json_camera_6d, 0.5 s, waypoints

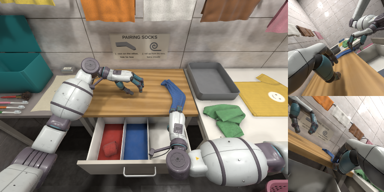R 150 102 660, 15 -9 98, 15 -98 -11, 2, tips 22 50 151, 30 71 153, 6 74 153. L -47 -29 713, 50 58 65, -87 34 37, 36, tips 21 -30 153, 30 -86 154, 6 -86 154. Base. Head 0 48. Camera 1409, 0 -67 -74
{"right": {"position": [0.150, 0.102, 0.660], "rotation": [-0.977, -0.161, 0.136, 0.146, -0.983, -0.115], "gripper": 0.002, "thumb": [0.022, 0.050, 0.151], "index": [0.030, 0.071, 0.153], "middle": [0.006, 0.074, 0.153]}, "left": {"position": [-0.047, -0.029, 0.713], "rotation": [0.004, 0.744, -0.668, -0.865, 0.338, 0.371], "gripper": 0.036, "thumb": [0.021, -0.030, 0.153], "index": [0.030, -0.086, 0.154], "middle": [0.006, -0.086, 0.154]}, "base": [0.000, 0.000, 0.000], "head": [0.000, 0.837]}

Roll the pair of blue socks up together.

{"right": {"position": [0.150, 0.096, 0.659], "rotation": [-0.978, -0.161, 0.136, 0.146, -0.983, -0.114], "gripper": 0.003, "thumb": [0.022, 0.048, 0.152], "index": [0.030, 0.070, 0.153], "middle": [0.006, 0.073, 0.154]}, "left": {"position": [-0.047, -0.029, 0.713], "rotation": [0.004, 0.744, -0.668, -0.865, 0.338, 0.371], "gripper": 0.036, "thumb": [0.021, -0.029, 0.153], "index": [0.030, -0.086, 0.154], "middle": [0.006, -0.086, 0.155]}, "base": [0.000, 0.000, 0.000], "head": [0.000, 0.835]}
